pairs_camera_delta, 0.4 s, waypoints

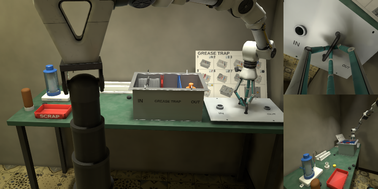R 541 50 1299, 2 92 39, 100 2 -9, 0, tips 0 -4 198, 4 2 198, -3 2 199. Base. Camera 610, -1 -92 -39

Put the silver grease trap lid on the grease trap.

position x=-10 y=-151 z=-63 rotation rx=+0.0 ry=-0.1 rz=+0.1 grip=+60 thumb thumb_x=+0 thumb_y=+31 thumb_z=-16 index index_x=-39 index_y=-23 index_z=-25 middle middle_x=+39 middle_y=-23 middle_z=-26 | base forward=+0 left=+0 turn_left=+0.0
